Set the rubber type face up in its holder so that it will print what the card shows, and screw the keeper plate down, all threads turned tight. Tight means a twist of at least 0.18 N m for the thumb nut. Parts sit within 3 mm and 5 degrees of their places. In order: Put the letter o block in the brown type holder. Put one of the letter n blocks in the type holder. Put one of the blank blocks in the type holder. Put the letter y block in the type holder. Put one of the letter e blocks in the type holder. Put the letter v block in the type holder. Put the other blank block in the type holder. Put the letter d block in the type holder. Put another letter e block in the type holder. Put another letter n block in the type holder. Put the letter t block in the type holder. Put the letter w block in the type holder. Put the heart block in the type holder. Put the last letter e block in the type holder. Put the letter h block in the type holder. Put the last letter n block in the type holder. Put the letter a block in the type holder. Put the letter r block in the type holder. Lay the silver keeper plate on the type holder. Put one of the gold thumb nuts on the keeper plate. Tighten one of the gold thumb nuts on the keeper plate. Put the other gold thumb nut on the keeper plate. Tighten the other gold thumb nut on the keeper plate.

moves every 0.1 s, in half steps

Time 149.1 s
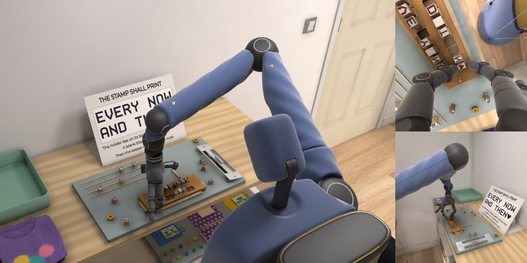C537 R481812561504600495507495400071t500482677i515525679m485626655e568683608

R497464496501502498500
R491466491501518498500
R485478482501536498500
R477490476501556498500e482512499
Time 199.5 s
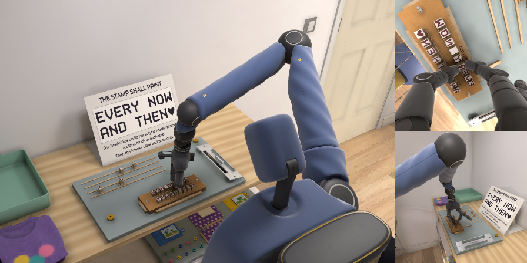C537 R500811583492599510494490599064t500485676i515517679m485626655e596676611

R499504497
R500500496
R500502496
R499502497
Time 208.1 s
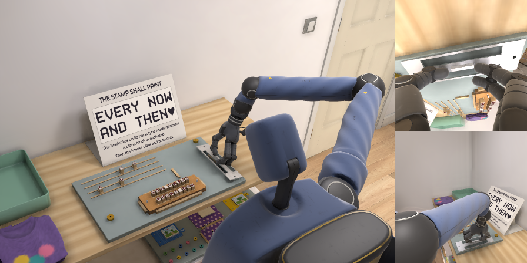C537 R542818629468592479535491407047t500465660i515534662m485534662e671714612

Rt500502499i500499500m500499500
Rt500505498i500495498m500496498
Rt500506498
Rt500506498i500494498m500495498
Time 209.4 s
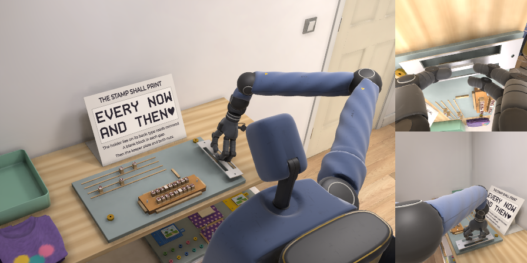C537 R542812629476596485534493406037t500469659i515533662m485524658e666708613

R493462496512500479500e443450508
R497480496507500488500
hold
hold
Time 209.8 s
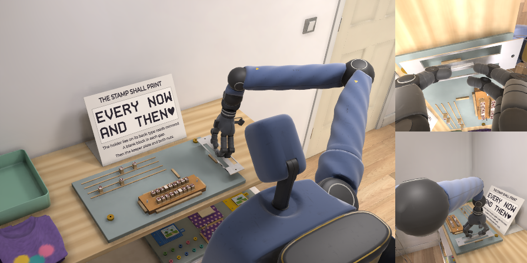C537 R541808628486598490533495406036t500469659i515533662m485523658e658701614

hold
hold
hold
hold
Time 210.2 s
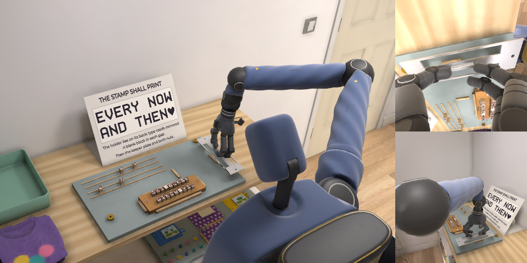C537 R541808628486598490533495406036t500470659i515533662m485523658e658701614

hold
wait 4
R492488489500492500500
R483480477500482500500
R472484464501472498500
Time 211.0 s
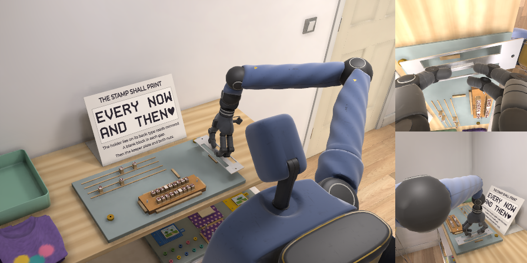C537 R540806627486598489539495408036t500470659i515533662m485523658e656700614

R463492455501466498500
R461498451500462500500
R463496452498462499500e450484509
R463496452498462499500e446480507
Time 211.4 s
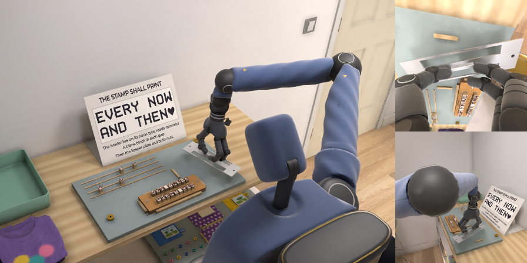C537 R531805616491599486565495424036t500470659i515533662m485523658e646697616

R460494453500462500500
R461496451500462500500
R463496452498462499500
R463498452498462499500
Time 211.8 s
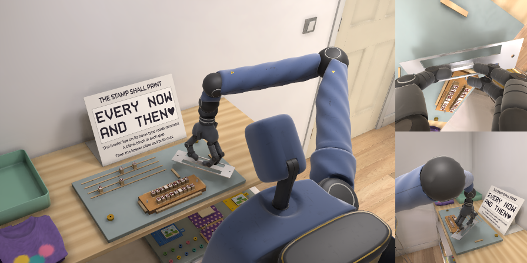C537 R523805606496599483584494445036t500470659i515533662m485523658e634693618

R461496451500462500500
R461496451500462500500e438482500
R461496451500462500500e435480498
R461496451498464499500e436482497
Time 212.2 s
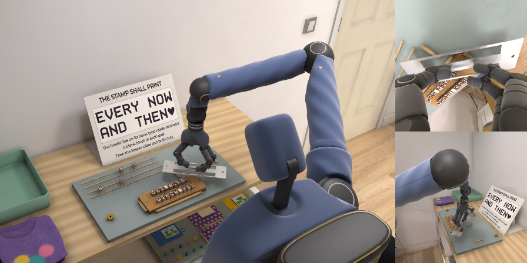C537 R515805596501599483596494471036t500470659i515533662m485523658e620688618

R461496451498464499500
R460496453500462500500
R461496451500462500500
R463496452498462499500
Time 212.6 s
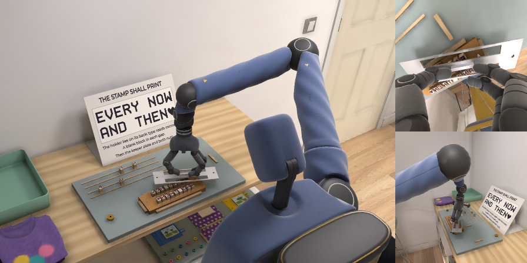C537 R506805586507598484600493499036t500470659i515533662m485523658e605685616

R463496452498462499500
R461496451498462499500
R463498452500464500500e432484483
R469500460500470500500
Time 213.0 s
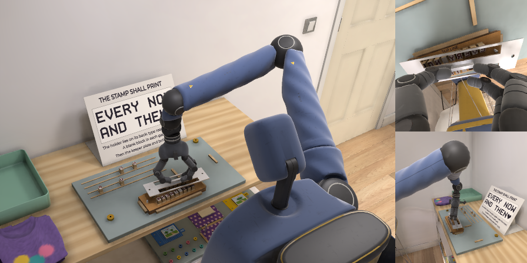C537 R499805578511598485597492523036t500470659i515533662m485523658e590681613

R478502470500478500500
R487510482499488502500
R495514493
R499510497500500500500
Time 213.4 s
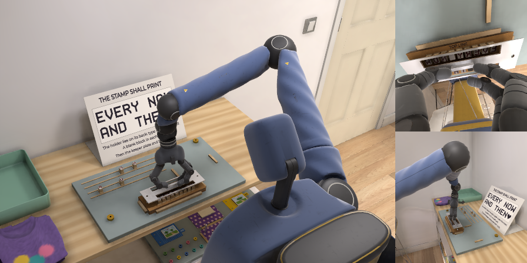C537 R496808574512598486594493533036t500470659i515533662m485523658e584682612

hold
hold
hold
hold
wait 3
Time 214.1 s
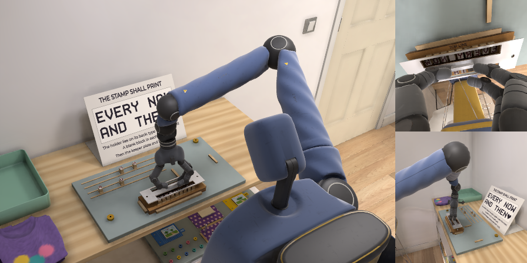C537 R496808574513598486594492533036t500470659i515533662m485523658e584682612

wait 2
R502500496500498500500
R502502496
R501502498
R499502497
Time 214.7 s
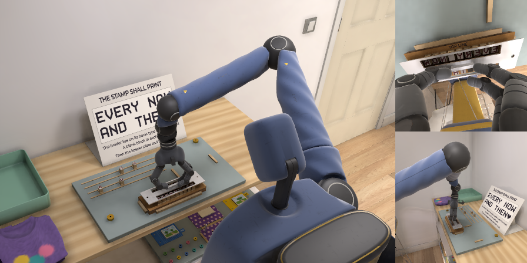C537 R497809574513598486594493534036t500470659i515533662m485523658e584682612

R499502497
R499504497
R499504497
R499504497
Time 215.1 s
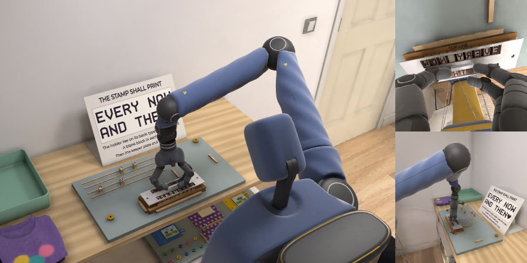C537 R497810574513598486594493534036t500470659i515533662m485523658e583683613

hold
hold
hold
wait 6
R500498496503500499500
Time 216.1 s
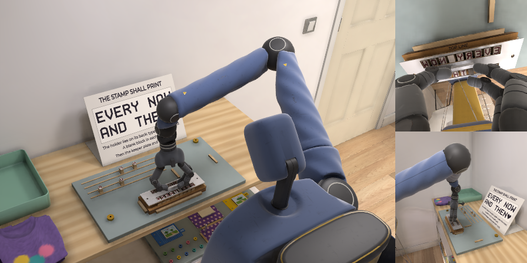C537 R497811574513598486594492534036t500470659i515533662m485523658e583684613

R500500496
R499502497
R499504497
R499504497
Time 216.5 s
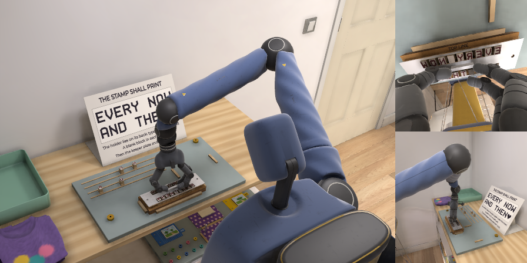C537 R497812574513598487594492534036t500470659i515533662m485523658e582684613

R499506497
R499506497
R501504498
R501504498
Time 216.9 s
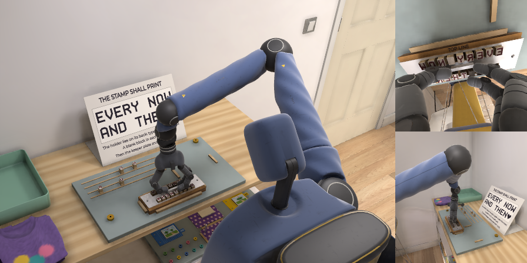C537 R497814574513598487594492534036t500470659i515533662m485523658e582685613

R499504497
R499502497
hold
hold
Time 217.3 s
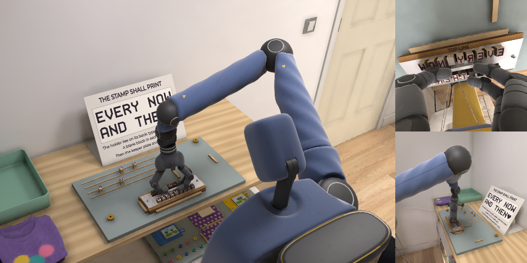C537 R497814574513598487594492534036t500470659i515533662m485523658e582686614

hold
hold
hold
Rt500508496i500488495
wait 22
Rt500507498i500490496
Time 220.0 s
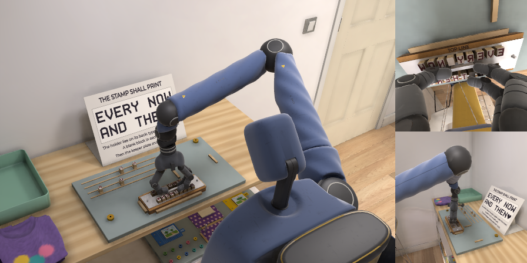C537 R497815574513598487594492534036t500470659i515533662m485523658e582686613

Rt500502499i500496499
Rt500499500i500501501m500501500
Rt500498500i500502504m500502500
R499500497t500496500i500504506m500504500
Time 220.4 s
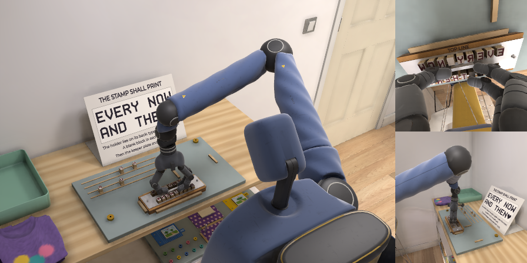C537 R497814574513598487594492534037t500469659i515534663m485524658e582686613

R499500497t500496500i500504506m500504500
Rt500496500i500502504
Ri500500501
Rt500497500
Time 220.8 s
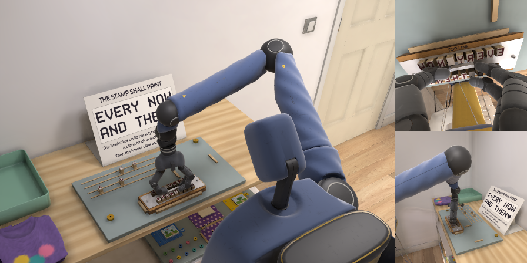C537 R497814574513598487594492534044t500466658i515538669m485528658e582686614

R499496497
R499488497
R499474497t500498501
R499460497i500499498m500505501e509476491
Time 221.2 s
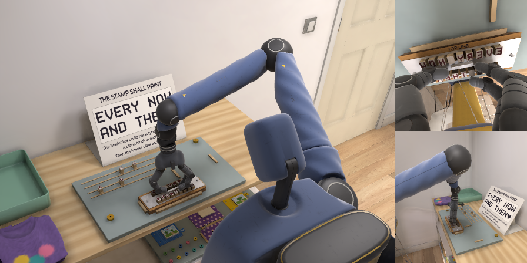C537 R497813574513598487594492534046t500464659i515538669m485528658e582684613

R499468497t500501500i500498495e508480493
R499486497t500501500i500498493m500505502e504494497
Ri500498494m500503501
hold
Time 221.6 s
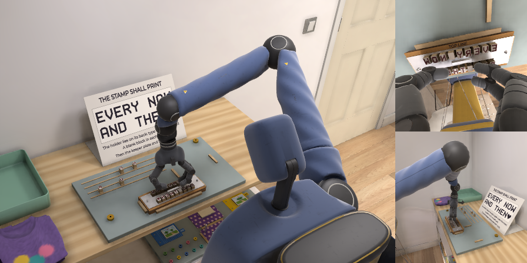C537 R497808574513598487594492534047t500464659i515535662m485533660e583682612

R497498496t500503499i500498498m500497500
R482498488502502501500t500510499i500490499m500495500
R461500476504506502500t500510500i500495500
R436504463505508503500t500505500i500495500m500495500
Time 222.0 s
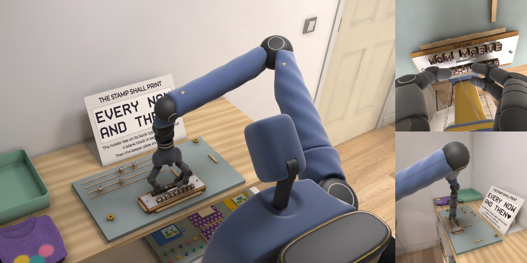C537 R493809572512599488594492532034t500472658i515528660m485530660e579682611

R420504451507510504500t500502500i500496500m500495500
R410502448508512507500t500497500i500499500m500501500e418508475
R410498448508514507500t500501499i500497499m500498499e420504472
R413498447506514506500t500501500i500499500m500498500e422504468
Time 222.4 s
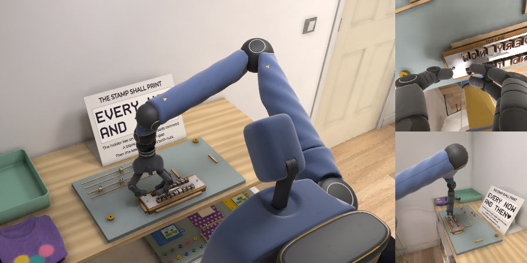C537 R474810562508599492597494523031t500472658i515526660m485527660e562683606

R413498447506512506500t500502499i500498499e423510466
R410498448508512507500t500501501i500499501e424512465
R410498448507512508500t500502500i500498500m500499500e424512463
R413498447507512508500t500500501i500500501
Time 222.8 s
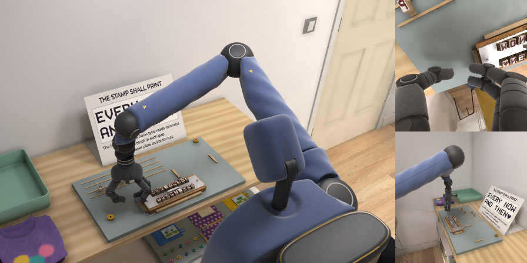C537 R455810551504600496599496514027t500475658i515524660m485525660e545684597

R414498448507512508500
R434512459506510506500i500501500
R457526474504506505500
R479526488
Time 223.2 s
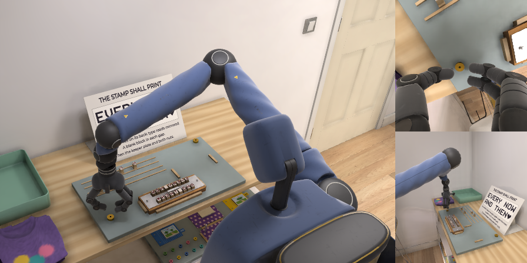C537 R441812543501600500600499507027t500474659i515524660m485524660e531688590

R496518495
hold
R501500498
hold
